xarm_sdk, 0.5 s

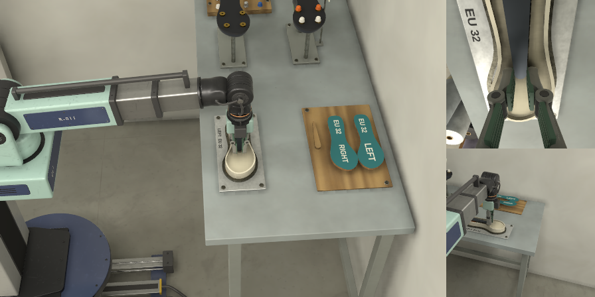R 676 -29 851, 0 0 -100, 100 -1 0, 13. Base. Camera 589 -1201 2212, 2 65 -76, 100 -6 -2
arm.set_servo_cartesian([676.3, -28.6, 850.6, -179.9, -0.1, 89.4])
arm.set_gripper_position(120)
base.move(0.0, 0.0, 0.0)

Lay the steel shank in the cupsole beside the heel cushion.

arm.set_servo_cartesian([677.1, -28.0, 845.7, -179.9, -0.2, 89.4])
arm.set_gripper_position(62)
base.move(-0.1, 0.0, 0.0)
